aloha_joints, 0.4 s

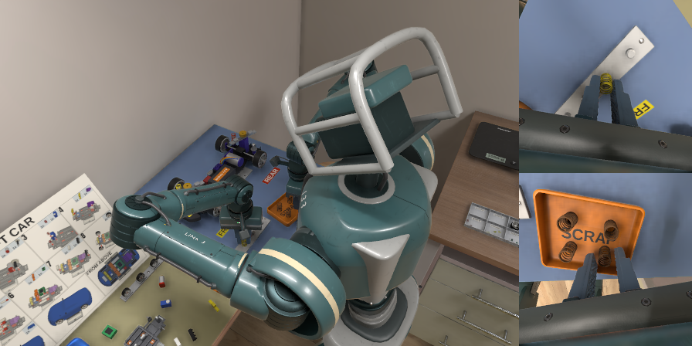R joints 100 51 -123 139 -105 69 73, 282 -186 32, 0 -1 -100, 27 -96 1, 25. L joints 101 15 -118 115 89 -63 41, 334 22 32, 0 0 -100, 84 55 0, 15. Torso joints 432. Base. Camera -125 494 938, 45 -55 -70, -80 -60 -4
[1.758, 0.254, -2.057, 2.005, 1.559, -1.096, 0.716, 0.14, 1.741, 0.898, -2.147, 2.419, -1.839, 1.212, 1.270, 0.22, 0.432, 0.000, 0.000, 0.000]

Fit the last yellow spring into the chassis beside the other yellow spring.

[1.768, 0.260, -2.046, 2.012, 1.570, -1.107, 0.794, 0.00, 1.762, 0.904, -2.139, 2.429, -1.816, 1.221, 1.214, 0.22, 0.432, 0.000, 0.000, 0.000]
